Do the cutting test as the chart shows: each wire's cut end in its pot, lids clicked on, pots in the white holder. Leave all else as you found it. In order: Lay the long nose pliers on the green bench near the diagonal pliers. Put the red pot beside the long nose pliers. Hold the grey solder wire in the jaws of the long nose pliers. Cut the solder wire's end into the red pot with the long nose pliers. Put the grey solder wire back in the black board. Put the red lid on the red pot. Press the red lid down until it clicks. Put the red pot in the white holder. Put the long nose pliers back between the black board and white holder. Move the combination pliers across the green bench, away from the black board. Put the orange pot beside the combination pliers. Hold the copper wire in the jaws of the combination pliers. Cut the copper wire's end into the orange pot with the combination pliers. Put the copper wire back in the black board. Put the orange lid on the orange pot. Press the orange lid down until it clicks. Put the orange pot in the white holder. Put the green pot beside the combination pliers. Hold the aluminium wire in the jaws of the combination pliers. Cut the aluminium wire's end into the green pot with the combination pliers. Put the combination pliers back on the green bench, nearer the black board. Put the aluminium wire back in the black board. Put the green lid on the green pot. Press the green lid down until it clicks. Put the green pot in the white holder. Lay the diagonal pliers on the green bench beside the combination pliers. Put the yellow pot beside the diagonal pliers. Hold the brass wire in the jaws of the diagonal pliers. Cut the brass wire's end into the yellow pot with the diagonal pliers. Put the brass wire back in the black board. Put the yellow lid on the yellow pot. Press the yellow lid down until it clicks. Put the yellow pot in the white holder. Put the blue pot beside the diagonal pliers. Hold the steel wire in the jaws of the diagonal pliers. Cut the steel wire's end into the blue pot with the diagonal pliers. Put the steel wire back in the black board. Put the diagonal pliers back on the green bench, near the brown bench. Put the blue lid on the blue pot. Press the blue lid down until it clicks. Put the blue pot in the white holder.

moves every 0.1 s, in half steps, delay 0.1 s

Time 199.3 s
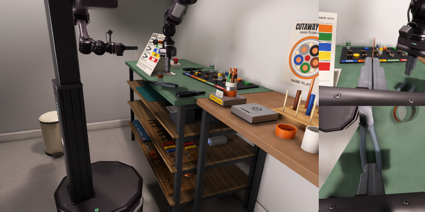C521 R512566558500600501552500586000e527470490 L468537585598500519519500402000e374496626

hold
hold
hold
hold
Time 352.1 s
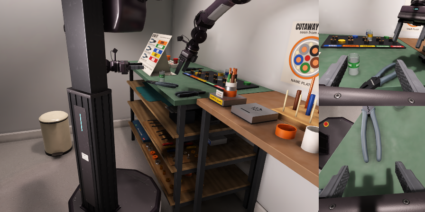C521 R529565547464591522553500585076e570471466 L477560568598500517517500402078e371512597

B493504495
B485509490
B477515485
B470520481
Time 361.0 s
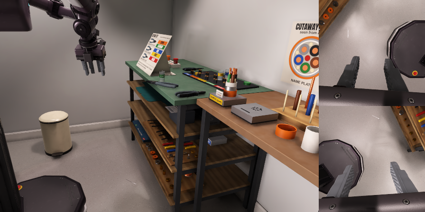C521 R431556489501593537600500497060e435470392 L413569558514599491444500417040e345486607

B530520503
B537525503
B542528504
B545530504
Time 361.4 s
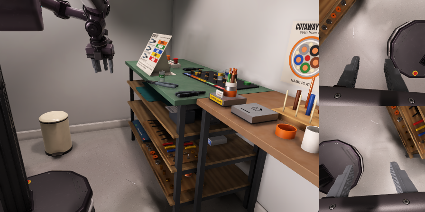C521 R438556505500593537600500498060e443470406 L420569574514599491444500417040e350486620

B545530504
L496496495 B542528504
B537524503
B530520503
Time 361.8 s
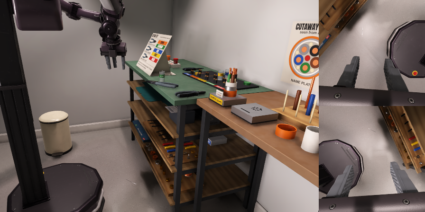C521 R448556528500593537600500499060e453470428 L429569597514599491445500416040e359486641

B521514502
B511507501
hold
hold
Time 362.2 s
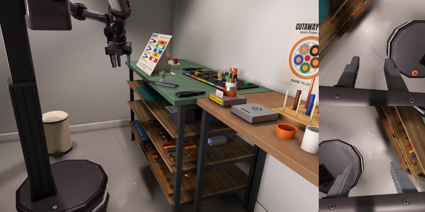C521 R452556537500593537600500500060e459470439 L432569606514598491446500416040e363485653

hold
hold
hold
hold
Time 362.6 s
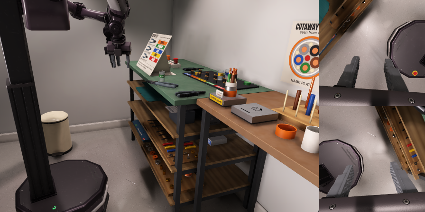C521 R452556536500593537600500500060e459470439 L432569604514599491446500416040e363486652

hold
hold
hold
hold
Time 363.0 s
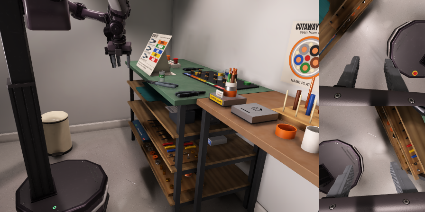C521 R452556536500593537600500500060e459470439 L432569605514599491446500416040e363486652

R498500501
R498506501 L498506501
R497512500e503514503 L497512500e502514499
R497518500e501522502 L497518500e503522500
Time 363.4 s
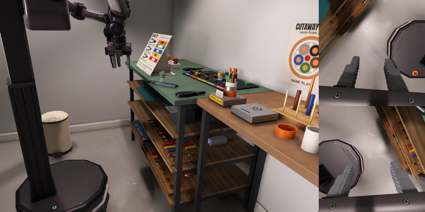C521 R452557536500593537600500500060e459470440 L432570605514599491446500416040e363486652

R497524500e501528502 L497524500e503528500
R499528498e501532502 L499528498e502532499
R499534498e503534503 L499536498e502536499
R497542500e504538505 L497542500e502540499
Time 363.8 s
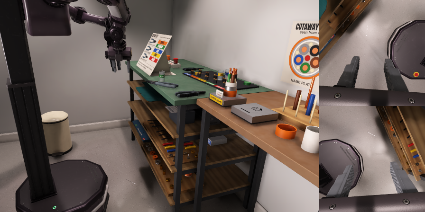C521 R452563536500593537600500500060e459476439 L432576605515599491446500416040e363492652

R497548500e504542505 L497546500e502544499
R497544500e503542503 L498544501e502542499
R498536501e503540503 L497538500e503538500
R497538500e503542503 L497540500e503540500
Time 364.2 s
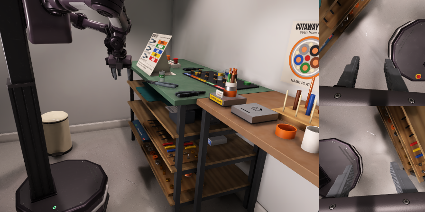C521 R452574536500593537600500500060e459485440 L432587605514599491446500416040e363501652

R497544500e503544503 L499542498e502546499
R499540498e501540502 L500538500e502542499
R499536498e503538503 L498536501e503538500
R497538500e503540503 L497540500e503540500
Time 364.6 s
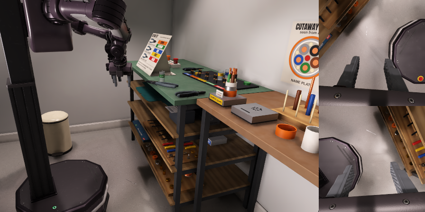C521 R452583536500593537600500500060e459494440 L432596605514599491446500416040e363510652

R497540500e503544503 L497542500e502544499
R498538501e503542503 L499538498e502542499
R499536498e503538503 L497536500e502538499
R497536500e503538503 L497534500e503536500
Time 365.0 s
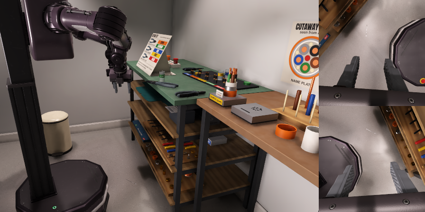C521 R452592536500593537600500500060e459503440 L432605605514599491446500416040e363519652

R497540500e503542503 L498538501e503540500
R497544500e503544503 L500544500e502546499
R500540500e503542503 L499542498e502544499
R500538500e501540502 L499538498e502540499
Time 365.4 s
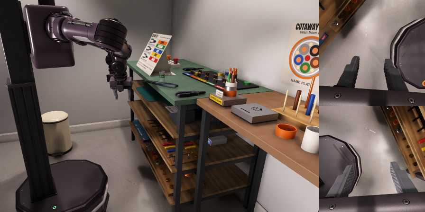C521 R452601536500593537600500500060e459512440 L432614605514599491446500416040e363528652

R497534500e501536502 L497534500e502536499
R497530500e503532503 L497530500e503532500
R497536500e503538503 L497536500e503538500
R497542500e503544503 L498542501e502544499
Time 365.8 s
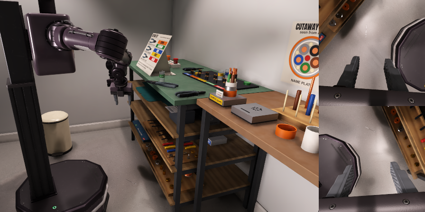C521 R452609536500593537600500500060e459520440 L432622605515599491446500416040e363536652

R499542498e503542503 L498542501e502544499
R500542500e501542502 L499542498e502542499
R498536501e501538502 L499536498e502538499
R497530500e503532503 L499530498e503532500
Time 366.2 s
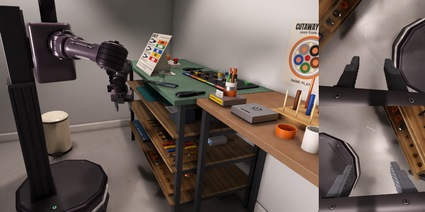C521 R452619536500593537600500500060e459530440 L432632605514599491446500416040e363546652

R499534498e503536503 L498534501e503536500
R499540498e501542502 L498540501e500542500
R497538500e501542502 L498538501e502542499
R497538500e503540503 L497538500e502540499
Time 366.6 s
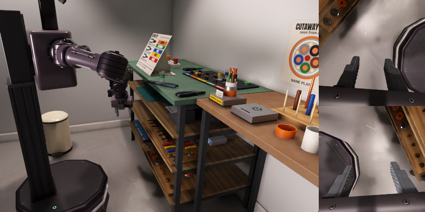C521 R452627536500593537600500500060e459538440 L432640605514599491446500416040e363554652

R498538501e503540503 L497538500e502540499
R500536500e501538502 L499536498e503538500
R499538498e501540502 L500538500e503540500
R497542500e501544502 L499542498e502544499
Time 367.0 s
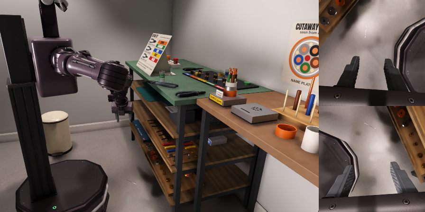C521 R452635536500593537600500500060e459547440 L432648605515599491446500416040e363563652

R497538500e503540503 L497540500e502540499
R500538500e503538503 L497538500e502540499
R500536500e501540502 L498536501e502540499
R497538500e501540502 L500538500e502538499
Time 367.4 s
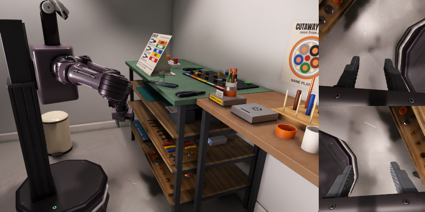C521 R452644536500593537600500500060e459556440 L432657605514599491446500416040e363572652

R497532500e503534503 L500532500e503534500
R500532500e501536502 L497532500e503536500
R500530500e501538502 L497530500e501538502
R497526500e501534502 L499526498e501534502
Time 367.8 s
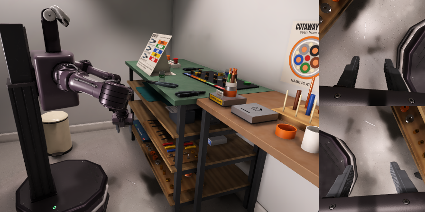C521 R452652536500593537600500500060e459564440 L432665605514599491446500416040e363580652

R499518498e501524502 L500520500e502526499
R499514498e501516502 L498512501e502514499
L497506500
hold
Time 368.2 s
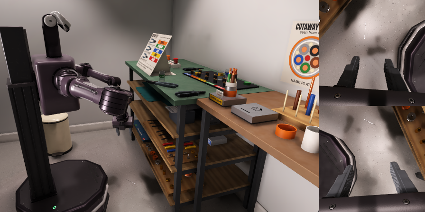C521 R452656536500593537600500500060e459570439 L432669605514599491446500416040e363585652

hold
hold
L500502500
R500504500 L500504500
R498510501e503510503 L499510498e502512499
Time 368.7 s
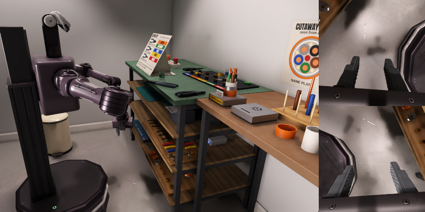C521 R452656536500593537600500500060e459570439 L432669605514599491446500416040e363585652

R497516500e501520502 L499516498e502520499
R499522498e501526502 L497522500e500526500
R499528498e501530502 L498528501e501530502
R497534500e501536502 L498534501e503536500
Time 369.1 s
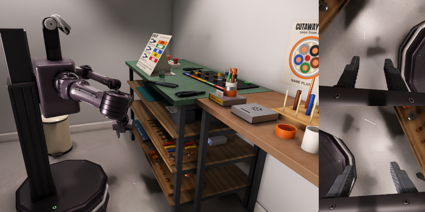C521 R452661536500593537600500500060e459573440 L432674605514599491446500416040e363589652

R498540501e501542502 L500540500e502542499
R500546500e503542503 L499546498e502544499
R500552500e503544503 L499552498e502546499
R500548500e503544503 L498548501e502546499
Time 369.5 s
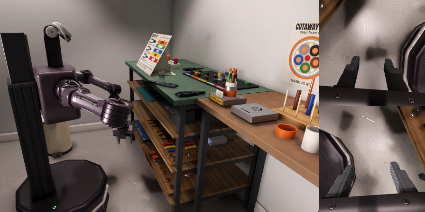C521 R452671536500593537600500500060e459582440 L432684605514599491446500416040e363598652

R497542500e501544502 L500542500e502544499
R497538500e501542502 L500538500e502542499
R499538498e501540502 L499538498e502540499
R500536500e501538502 L497536500e500538500
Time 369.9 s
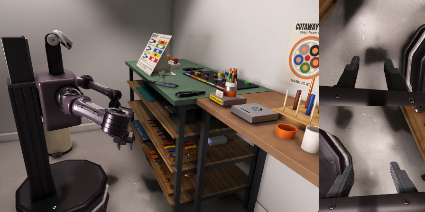C521 R452680536500593537600500500060e459592440 L432693605514599491446500416040e363608652

R498538501e503538503 L498538501e500540500
R498538501e503540503 L500538500e502540499
R500536500e501538502 L499536498e502538499
R499532498e501534502 L500532500e503534500
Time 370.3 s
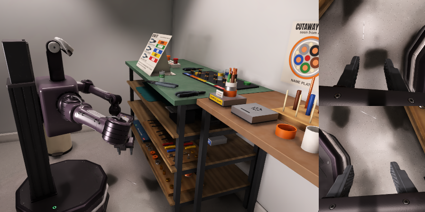C521 R452689536500593537600500500060e459601440 L432702605514599491446500416040e363616652

R499536498e501538502 L498536501e501538502
R499542498e501544502 L498542501e500544500
R500544500e501546502 L499544498e502546499
R498544501e503546503 L500544500e502546499
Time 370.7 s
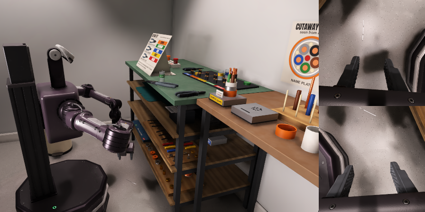C521 R452698536500593537600500500060e459609440 L432711605514599491446500416040e363625652

R498542501e501544502 L500542500e502544499
R500538500e501540502 L500538500e502540499
R499536498e501538502 L499536498e502538499
R499536498e501538502 L497538500e500540500
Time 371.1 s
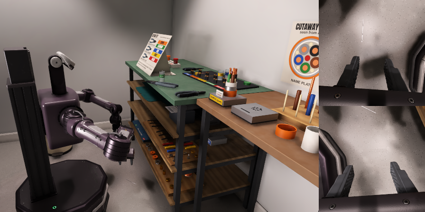C521 R452707536500593537600500500060e459619440 L432720605514599491446500416040e363634652

R500540500e501542502 L498542501e500542500
R498540501e501542502 L500540500e502542499
R497538500e503538503 L500536500e502538499
R500536500e501536502 L500534500e502538499
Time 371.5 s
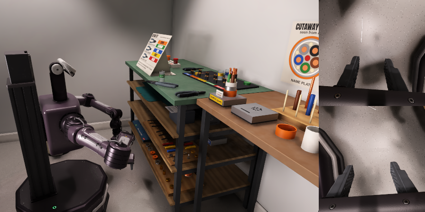C521 R452716536500593537600500500060e459628440 L432729605514599491446500416040e363643652

R500532500e501536502 L500532500e500536500
R500532500e501536502 L499532498e501534502
R500538500e501540502 L497540500e500540500
R497538500e501540502 L498540501e500542500
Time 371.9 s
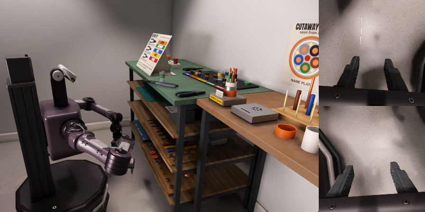C521 R452724536500593537600500500060e459636440 L432737605515599491446500416040e363651652

R497540500e501542502 L500540500e502542499
R500540500e501542502 L500538500e502540499
R500538500e501538502 L500538500e502538499
R500534500e501534502 L500534500e500536500
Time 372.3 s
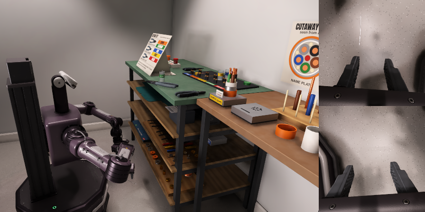C521 R452733536500593537600500500060e459645440 L432746605514599491446500416040e363660652

R500532500e501534502 L499532498e500536500
R500532500e501536502 L499534498e500536500
R499534498e501538502 L498536501e500536500
R499536498e501538502 L500536500e500538500
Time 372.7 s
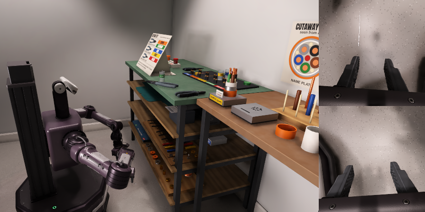C521 R452741536500593537600500500060e459652440 L432754605514599491446500416040e363668652

R500536500e501538502 L500536500e502538499
R500534500e501536502 L500534500e502536499
R498528501e501534502 L500528500e501532502
R498520501e500530500 L500520500e501528502
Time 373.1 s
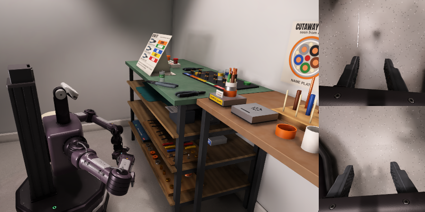C521 R452749536500593537600500500060e459661440 L432762605514599491446500416040e363676652

R500514500e500520500 L498514501e500520500
Re500508500 Le500510500
L499502498
hold
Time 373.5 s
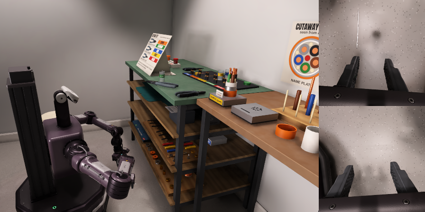C521 R452751536500593537600500500060e459665440 L432764605514599491446500416040e363681652

hold
L520520501504500505472
L539542503506500510500
L552556502508500512500
L559562504508500512500
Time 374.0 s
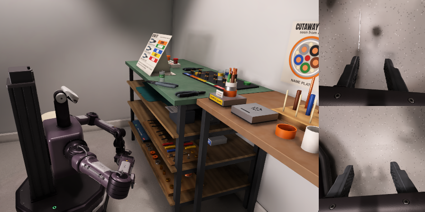C521 R452751536500593537600500500060e459665440 L436769605510599493446500416040e370683649

L555562503508498512500
L547558502508498509500
L531552502507500505500
L517548501
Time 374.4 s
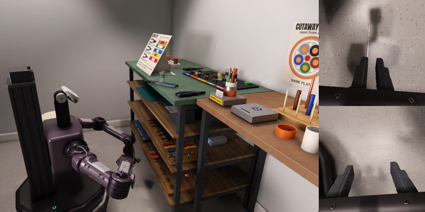C521 R452751536500593537600500500060e459665440 L448783606501600499446499416012e386688637

L507544502500500500500
L504538502
L502522499
L500506500
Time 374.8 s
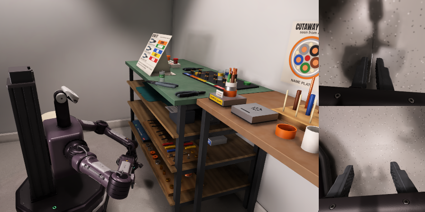C521 R452751536500593537600500500060e459665440 L451793606500600500446499416012e389692632

hold
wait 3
L500498500
L502498499
hold
